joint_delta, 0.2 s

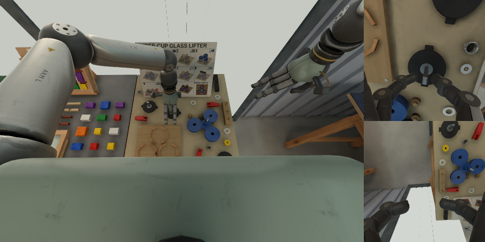R joints -19 129 17 127 -62 25 56, 411 -361 330, 0 0 -100, 0 100 0, 45, tips 0 -32 129, 23 101 131, 0 30 130, -23 101 131. L joints 87 10 -119 81 -62 6 -21, 510 52 54, -9 0 -100, 100 -4 -9, 22, tips 0 21 145, 23 -101 131, 0 -19 147, -23 -101 131. Torso joints 882. Base. Camera 117 -2 726, 42 0 -91, -1 -100 0

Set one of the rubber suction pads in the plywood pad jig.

R500500500500500500500499t500500500i500503497m500500500r500503497 L490498496490507495495495t500496500i500498498m500504500r500498498
